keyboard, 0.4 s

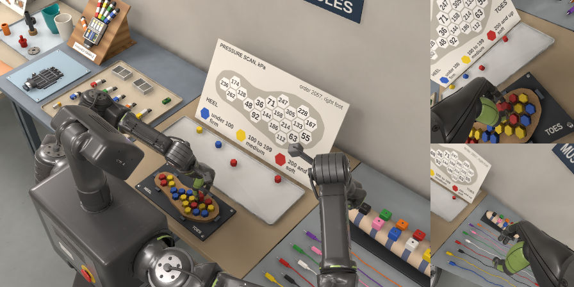R 230 1014 768, -15 98 -11, 70 18 69, 38, tips 15 21 124, 24 73 125, 6 73 125, -10 40 66, -21 39 59. L -98 1323 1076, -16 97 -17, -68 -23 -69, 7, tips 15 -31 125, 15 -62 126, 7 -44 69, -10 -41 61, -22 -40 55. Base. Camera 1373, -3 71 70, 100 4 0

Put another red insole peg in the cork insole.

R> x1 L> f5 s1 x7
